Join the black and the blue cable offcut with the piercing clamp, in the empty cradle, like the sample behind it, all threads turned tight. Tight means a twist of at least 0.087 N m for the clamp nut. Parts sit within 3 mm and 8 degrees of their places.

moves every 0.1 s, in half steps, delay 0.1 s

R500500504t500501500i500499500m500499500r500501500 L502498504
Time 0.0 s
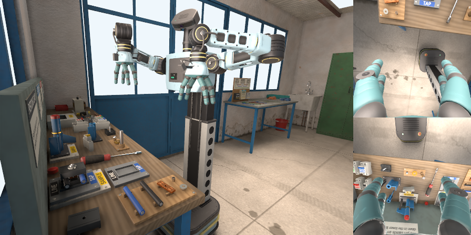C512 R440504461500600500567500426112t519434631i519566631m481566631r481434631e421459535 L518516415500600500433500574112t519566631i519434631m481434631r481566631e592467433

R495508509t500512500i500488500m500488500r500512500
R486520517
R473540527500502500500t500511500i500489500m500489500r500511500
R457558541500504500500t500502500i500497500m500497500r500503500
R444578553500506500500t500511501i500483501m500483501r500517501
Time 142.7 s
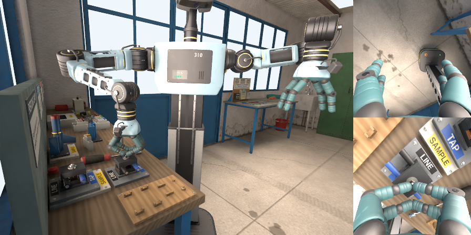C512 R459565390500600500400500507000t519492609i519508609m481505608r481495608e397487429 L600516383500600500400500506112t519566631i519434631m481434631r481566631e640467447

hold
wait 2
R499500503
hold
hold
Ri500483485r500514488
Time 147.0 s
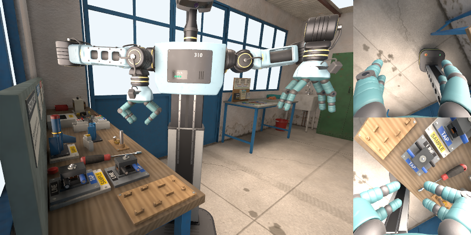C512 R469538398500600500401500510038t519472612i519527611m481527611r481473612e398478426 L600516383500600500400500506112t519566631i519434631m481434631r481566631e640467447

hold
hold
hold
hold
hold
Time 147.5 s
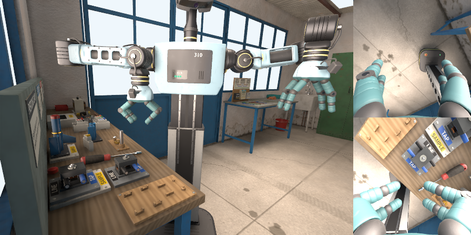C512 R470538398500600500401500510038t519472612i519527611m481527611r481473612e398478426 L600516383500600500400500506112t519566631i519434631m481434631r481566631e640467447

hold
hold
hold
hold
hold
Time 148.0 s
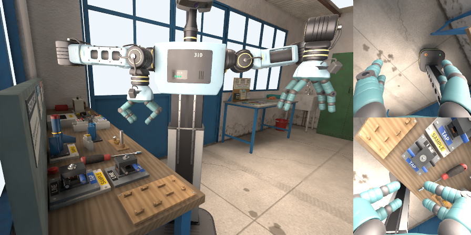C512 R470538398500600500401500510038t519472612i519527611m481527611r481473612e398478426 L600516383500600500400500506112t519566631i519434631m481434631r481566631e640467447

done
